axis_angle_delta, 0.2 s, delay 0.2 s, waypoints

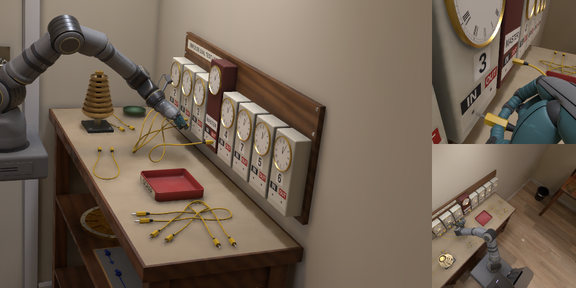R 597 -82 102, 63 1 -78, 2 -100 0, 3, tips 16 26 90, 16 45 92, 5 38 51. Base. Camera -142 -1950 760, 39 86 -33, 92 -38 9

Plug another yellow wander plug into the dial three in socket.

position: 0.9 0.1 0.0; rotation: 0.08 -0.42 -0.91 0.3; gripper: 0.0; thumb: 0.1 1.0 -0.5; index: 0.1 -1.1 -0.6; middle: 0.0 -0.1 0.1
base: 0.0 0.0 0.0
